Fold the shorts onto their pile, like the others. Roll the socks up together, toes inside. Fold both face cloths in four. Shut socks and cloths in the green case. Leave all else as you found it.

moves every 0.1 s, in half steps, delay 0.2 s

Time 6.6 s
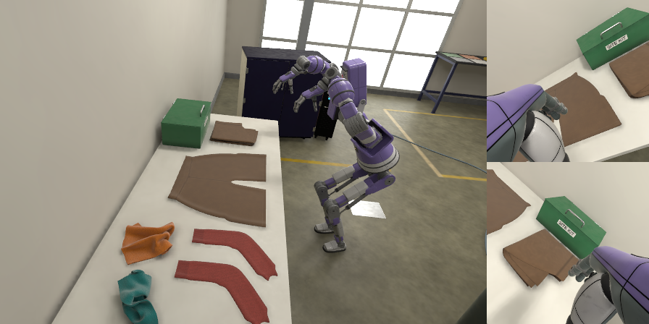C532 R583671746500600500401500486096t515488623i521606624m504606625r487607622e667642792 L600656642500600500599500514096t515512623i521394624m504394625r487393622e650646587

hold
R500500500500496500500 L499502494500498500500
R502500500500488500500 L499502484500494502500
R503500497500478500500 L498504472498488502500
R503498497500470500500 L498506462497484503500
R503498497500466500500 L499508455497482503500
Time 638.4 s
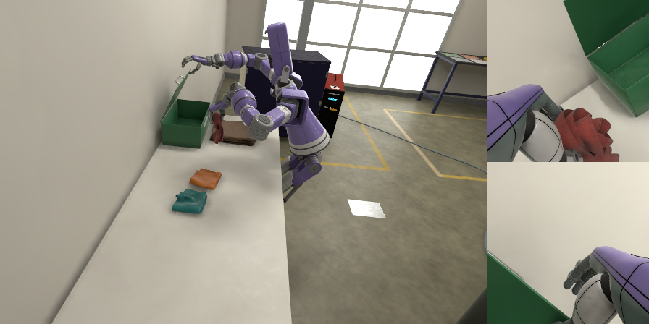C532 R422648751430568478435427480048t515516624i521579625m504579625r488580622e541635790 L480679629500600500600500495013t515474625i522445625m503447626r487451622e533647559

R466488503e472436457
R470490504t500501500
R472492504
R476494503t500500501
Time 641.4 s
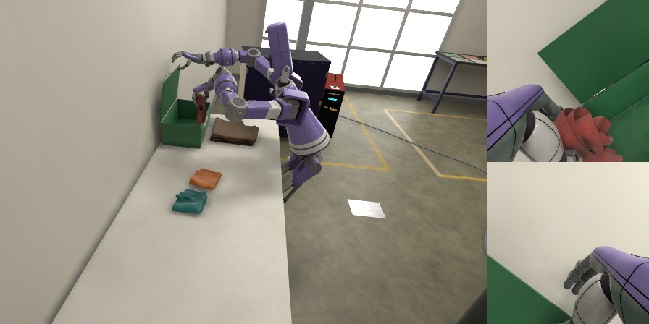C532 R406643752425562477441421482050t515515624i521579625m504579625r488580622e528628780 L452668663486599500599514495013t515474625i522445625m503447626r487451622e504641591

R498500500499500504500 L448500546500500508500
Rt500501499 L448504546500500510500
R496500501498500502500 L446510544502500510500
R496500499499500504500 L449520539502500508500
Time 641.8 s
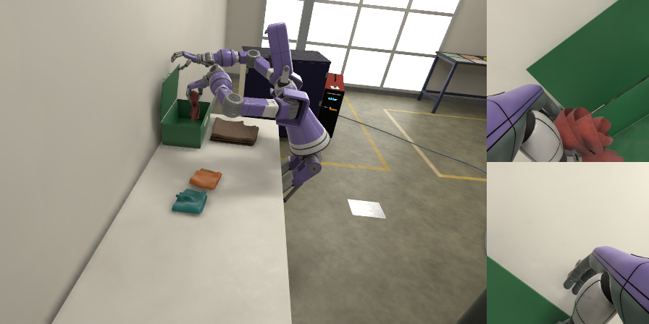C532 R405643752423559476443420482050t515514625i521579625m504579625r488580622e528631780 L441667673482598501598518495013t515474625i522445625m503447626r487451622e500641601

L450530535502500508500
L453540530500500508500e493518534
R498498500498498502500 L454548526500500508500e494522532
L457552521502500508500e496526528
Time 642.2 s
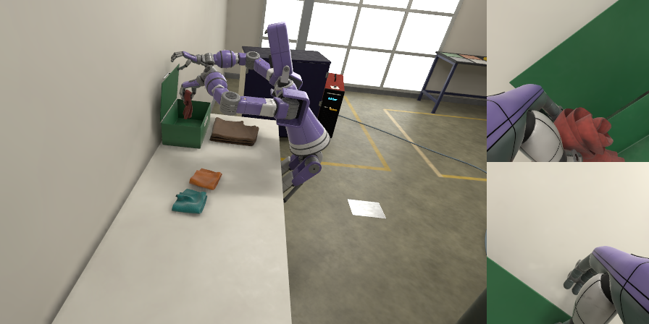C532 R404643752422558476445418483049t515515624i521579625m504579625r488580622e528633781 L430671681477597501597523496013t515474625i522445625m503447626r487451622e497644611

R498500500498500502500 L462558514502500508500
L465560507
R500500500500500502500 L466562505501500504500
Rt501500500 L470564502501500504500
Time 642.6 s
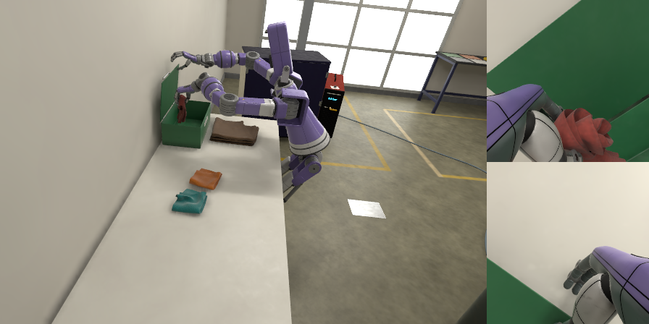C532 R404643752421556475446417483050t515515624i521579625m504579625r488580622e527633781 L421681686472596501596528496013t515474625i522445626m503447626r487451622e496649618

Rt501500500 L474566501
Rt500500501 L479560498
Rt499500500 L484552499500500502500e502522510
L490540500e501514506
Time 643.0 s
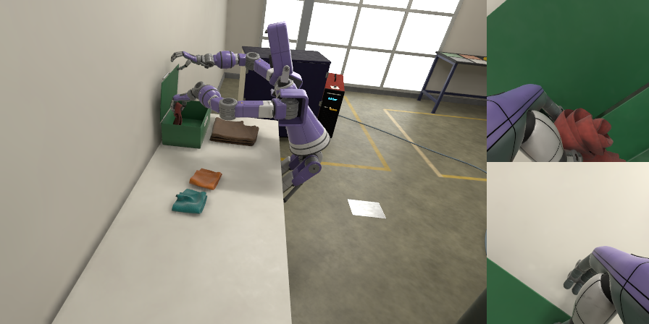C532 R404643752421556475447417483050t516515624i521579625m504579625r488580622e527634781 L415695686470595501595530496013t515474625i522445626m503447626r487451622e496657622

L494528499
L496514499
hold
hold
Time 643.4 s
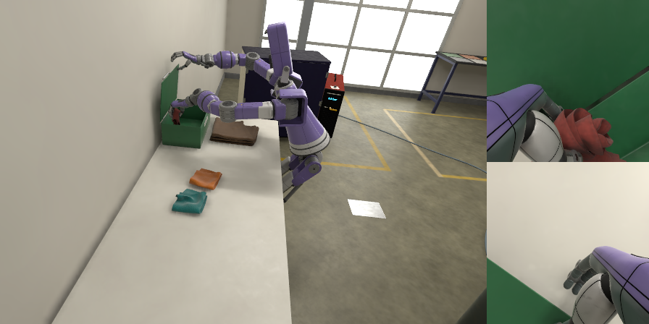C532 R404643752421556475447417483050t515514624i521579625m504579625r488580622e527634781 L412704686470595501595530496013t515474625i522445626m503447626r487451622e496661624

hold
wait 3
L500510500
L498520500
L498530500
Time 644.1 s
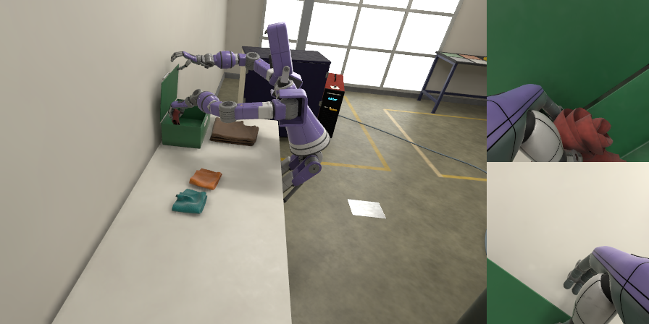C532 R404643752421556475447417483050t515514624i521579625m504579625r488580622e527634781 L412704686469595501595531496013t515474625i522445626m503447626r487451622e496661624

L498536500
L506534501500500498500
L516526501501500494500
L528518498500500490500
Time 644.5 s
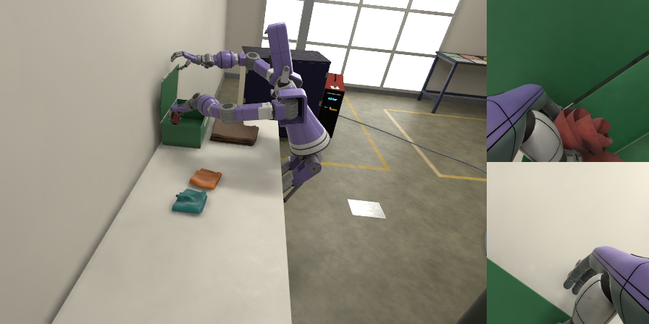C532 R404643752421556475447417483050t515514624i521579625m504579625r488580622e527634781 L412711686470595501595530496013t515474625i522445626m503447626r487451622e496664625

L534512497500500490500
L538508498499500488500
L536510496499500486500e499494486
L535514499499500484500e500494492
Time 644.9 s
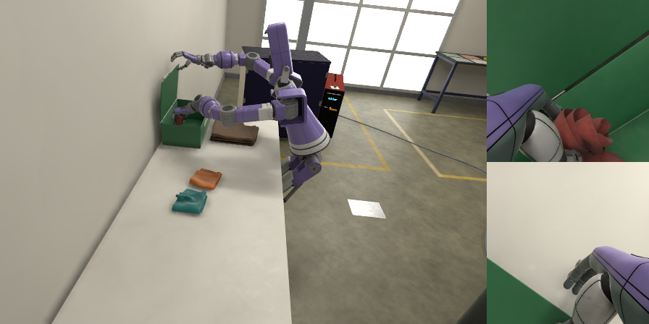C532 R404643752421556475447417483050t515514624i521579625m504579625r488580622e527634781 L418714686476597501597524496013t515474625i522445626m503447626r487451622e497666623

L532518497498500482500e501498496
L531522500498500480500e502502498
L530526498498500480500
L526526499500500482500
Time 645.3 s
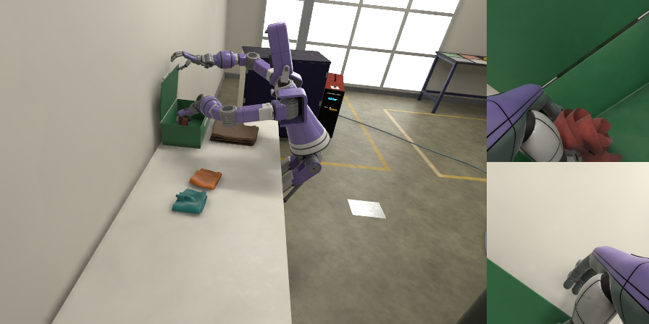C532 R404643752421556475447417483050t515514624i521579625m504579625r488580622e527634781 L426718686488599501599512495013t515474625i522445625m503447626r487451622e497665620

L526528499500500482500
L524532497498500482500
L520532500498500482500
L515534501500500482500
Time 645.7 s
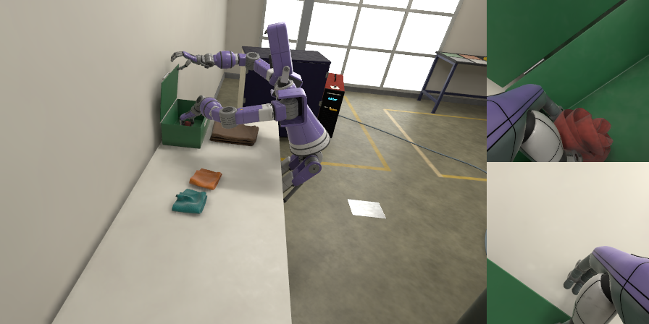C532 R404643752421556475447417483050t515514624i521579625m504579625r488580622e527634781 L432724685501600500600499495013t515474625i522445625m503448626r487451622e497667620

L510538500500500482500
L506536499499500484500
L502532500499500486500
L500524500500500490500
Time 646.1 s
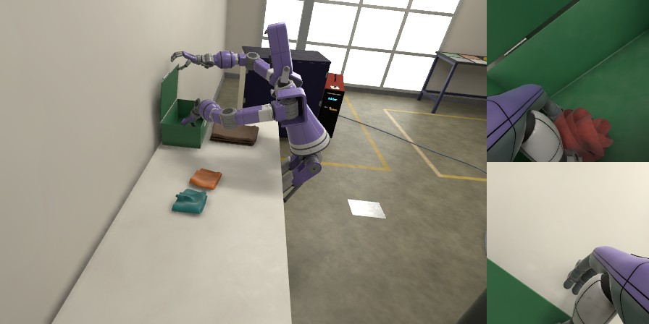C532 R404643752421556475447417483050t515514624i521579625m504579625r488580622e527634781 L435731685514599500599486495013t515474625i522445625m503448626r487451622e498670623

L500516502499500494500
L500508500
L500504500500500498500
Lt501480495
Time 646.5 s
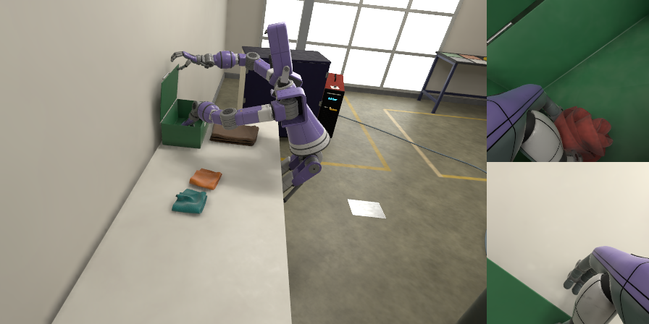C532 R404643752421556475447417483050t515514624i521579625m504579625r488580622e527634781 L436736685520598499598480495013t515474625i522446625m503448626r487451622e498672627

hold
Li499510497
L496500501500500498500
L494500501501500496500
L490500500500500492500m502508497
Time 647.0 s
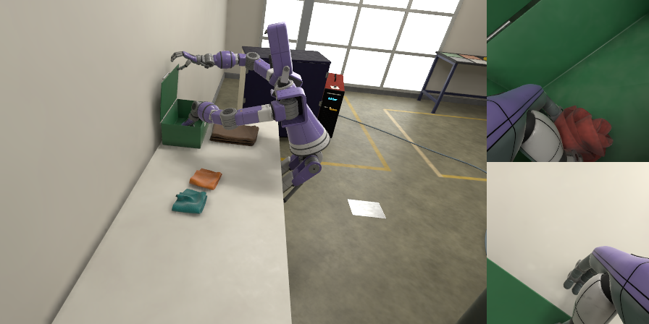C532 R404643752421556475447417483050t515514624i521579625m504579625r488580622e527634781 L436736685521598499598479495013t515474625i522446625m503448626r487451622e498672627

L487502499500500490500t501479494
L486502501498500490500
L486502501498500490500
L488502501500500492500
